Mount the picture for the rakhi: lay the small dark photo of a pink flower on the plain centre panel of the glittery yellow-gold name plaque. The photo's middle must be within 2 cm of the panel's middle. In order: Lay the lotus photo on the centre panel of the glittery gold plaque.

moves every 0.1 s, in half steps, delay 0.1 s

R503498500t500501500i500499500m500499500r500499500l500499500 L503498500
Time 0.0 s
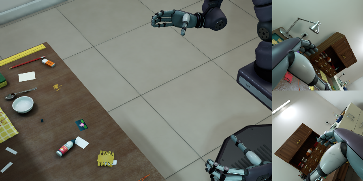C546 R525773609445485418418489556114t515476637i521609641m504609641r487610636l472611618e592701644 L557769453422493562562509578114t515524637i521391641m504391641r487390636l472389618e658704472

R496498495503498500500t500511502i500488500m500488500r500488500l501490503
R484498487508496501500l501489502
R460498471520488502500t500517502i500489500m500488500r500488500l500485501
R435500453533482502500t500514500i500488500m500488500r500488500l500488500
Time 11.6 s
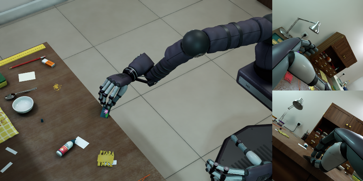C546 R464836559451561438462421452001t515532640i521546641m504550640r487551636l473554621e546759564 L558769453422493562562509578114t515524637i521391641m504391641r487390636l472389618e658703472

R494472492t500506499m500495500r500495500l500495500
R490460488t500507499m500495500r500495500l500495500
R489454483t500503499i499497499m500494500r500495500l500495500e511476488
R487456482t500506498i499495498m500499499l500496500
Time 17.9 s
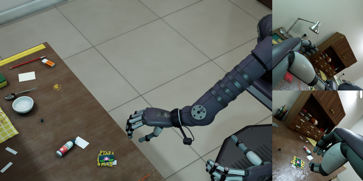C546 R493808497442581503419441504028t515520640i521563640m504563640r487564636l472566621e610723531 L558769453422493562562509578114t515524637i521391641m504391641r487390636l472389618e658703472

hold
hold
hold
hold
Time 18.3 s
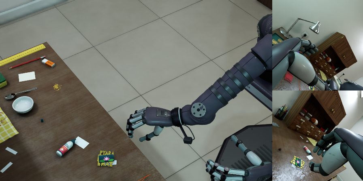C546 R494808497442582503419442504028t515520640i521563640m504563640r487564636l472566621e610723531 L558769453422493562562509578114t515524637i521391641m504391641r487390636l472389618e658703472

hold
hold
hold
hold
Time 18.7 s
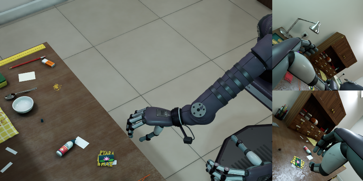C546 R494808497442582503419442504028t515520640i521563640m504563640r487564636l472566621e610723531 L558769453422493562562509578114t515524637i521391641m504391641r487390636l472389618e658703472

hold
hold
hold
hold
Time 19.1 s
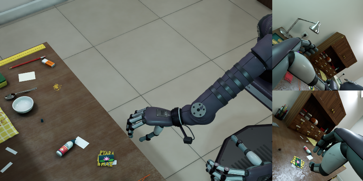C546 R494808497442582503419442504028t515520640i521563640m504563640r487564636l472566621e610723531 L558769453422493562562509578114t515524637i521391641m504391641r487390636l472389618e658703472

done
